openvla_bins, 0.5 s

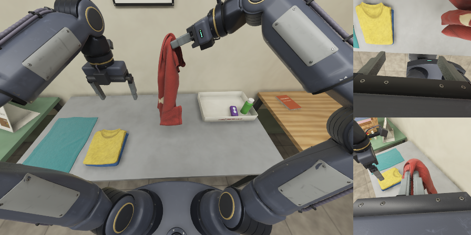R -2 -239 379, -80 1 60, 42 -70 58, 5. L -214 -80 436, 0 64 77, 100 0 0, 110. Base. Head 0 50. Camera 709, 0 -64 -77

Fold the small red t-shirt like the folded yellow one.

128 128 128 128 128 128 8 128 128 128 128 128 128 255 128 128 128 128 128
